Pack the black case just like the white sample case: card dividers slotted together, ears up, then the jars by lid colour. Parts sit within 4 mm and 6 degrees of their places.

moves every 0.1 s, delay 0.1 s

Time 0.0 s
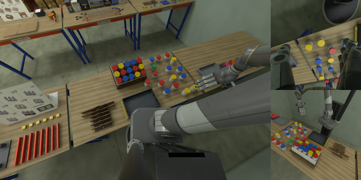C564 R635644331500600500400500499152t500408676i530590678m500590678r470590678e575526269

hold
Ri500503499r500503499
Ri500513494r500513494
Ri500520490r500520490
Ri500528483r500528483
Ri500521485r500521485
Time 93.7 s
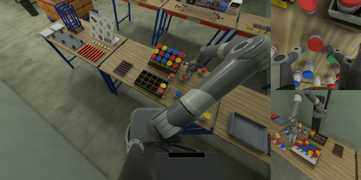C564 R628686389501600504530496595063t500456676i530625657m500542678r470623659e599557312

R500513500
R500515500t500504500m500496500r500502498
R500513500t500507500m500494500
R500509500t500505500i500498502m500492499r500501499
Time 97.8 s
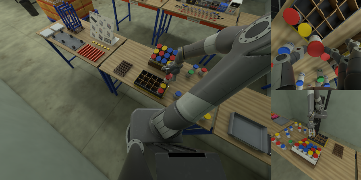C564 R576674373499600504478495597047t500463675i530595676m500534678r470594676e578535300

R500516499
R500517500
R500518500
R500521500
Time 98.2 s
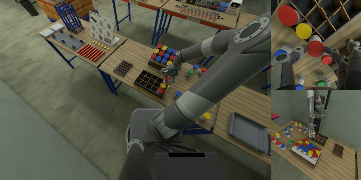C564 R576682372499600504477496597047t500463675i530595676m500534678r470594676e580538304

R500522500
R500517500
R500511500t500515496m500477493
R500505499t500505499m500492498
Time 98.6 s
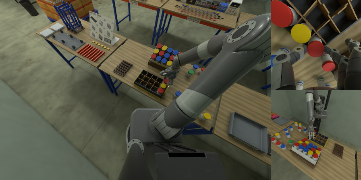C564 R576691372499600504478496597047t500463675i530595676m500534678r470594676e582543310

R500502499t500499500m500501500
Rt500498500m500502500
Rt500497500m500503500
Rt500496500m500503500
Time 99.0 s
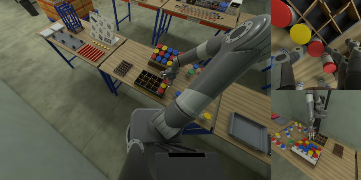C564 R576692372499600505478495597053t500460675i530595676m500537678r470594676e583543311

Rt500494500i500514493m500506500r500515492
Rt500496500i500517491r500517491
Ri500520488m500503500r500517490
R500499500i500517488r500516489
R500493500i500513490r500513490
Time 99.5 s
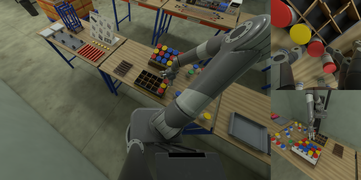C564 R576692372499600505478495597062t500456675i530614666m500542678r470612667e583543311

R501487498r500509492
R507482489500497500500i500504497r500505496
R516480478500494500500
R524485467500493501500
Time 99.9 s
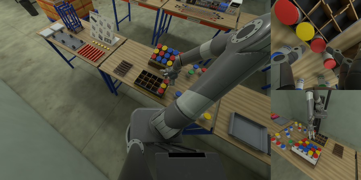C564 R578686369500600505474495596062t500456675i530624657m500542678r470624657e582540306

R529493460500493501500
R531498458500493500500e511493466
R531500458499492500500
R531501458499492500500
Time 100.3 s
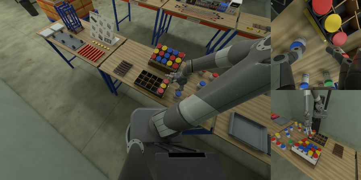C564 R591683352499600505463495593062t500456675i530625657m500542678r470625657e585535291

R531500458499492500500
R531500457499491500500
R531500458500492500500
R530501458499493500500
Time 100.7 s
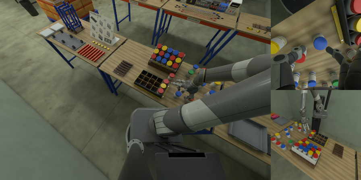C564 R605683332498600505451495587062t500456675i530625657m500542678r470625657e588534277

R530501458499493500500
R531501458499493500500e501500477
R531501458499494500500e497499486
R528503462499494500500e497498494
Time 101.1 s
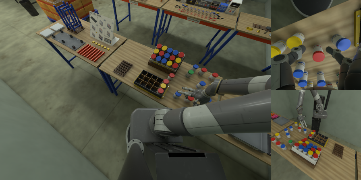C564 R619684314497600504441495581062t500456675i530625657m500542678r470625657e590534264

R524504467500493499500e499499498
R518504476500493499500e502501499
R510505485499494500500e503502500
R504503494
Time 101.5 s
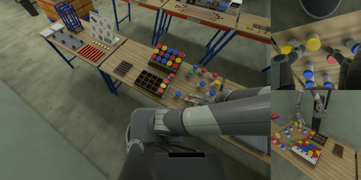C564 R629686300496600504433494574062t500456675i530625657m500542678r470625657e590534261

hold
hold
hold
R499504501500500499500
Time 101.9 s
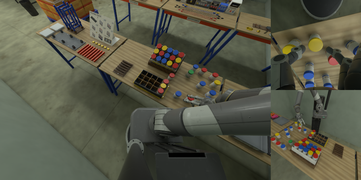C564 R629686300496600503432495573062t500456675i530625657m500542678r470625657e591534261

R499509501
R499513501
R500515500t500504500m500496500
R500513500t500506500m500494500
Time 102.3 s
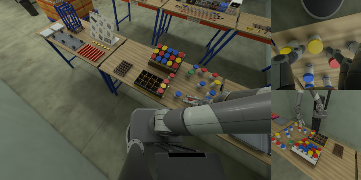C564 R629690300497600503432495573062t500456675i530625657m500542678r470625657e593536262

R500509500t500505500i500499501m500492499r500499501
R500505500t500502500i500500499m500498500r500500499
Rt500504500m500496500
Rt500502500i500500499r500500499
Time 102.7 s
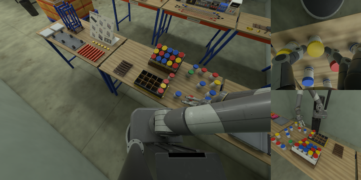C564 R629694300497600503432495573052t500460675i530623659m500536677r470623658e597539264

Rt500510498i500500499m500485497r500497503
Rt500516496i500498502m500475493r500496504
Rt500519495i500495504m500472491r500493506
R500499500t500520495i500494504m500471491r500492506
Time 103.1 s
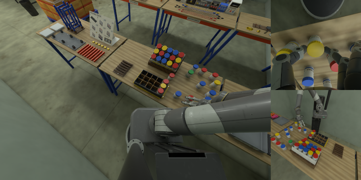C564 R629694300497600503432496573047t500462675i530617664m500533678r470621660e597539264

R499493500t500520495i500494505r500492506
R498486501i500493504r500492505
R495474503i500492505m500471490r500492505
R490464506i500493504r500492505e466478503
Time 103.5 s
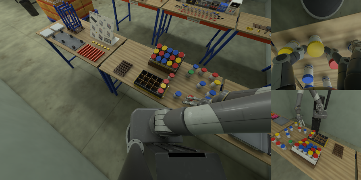C564 R628690300497600503432496573047t500463675i530608669m500533678r470611667e594537263

R480462513500503500500i500492504r500492505
R470466521500506500500r500492505
R463475525499507501500i500494503r500492504
R460484527500508501500i500494503r500492504
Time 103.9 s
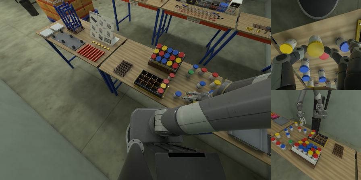C564 R618674307498600503437496577047t500463675i530600674m500533678r470602673e576527266

R458492528500508501500
R457497528500508501500
R457499529501508501500
R457499529501508500500
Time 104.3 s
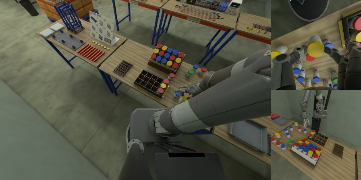C564 R599671319498600503447497585047t500463675i530595676m500533678r470595676e563522272

R456499530500507500500
R456499529500507501500
R457499529501508501500
R457499529501508501500
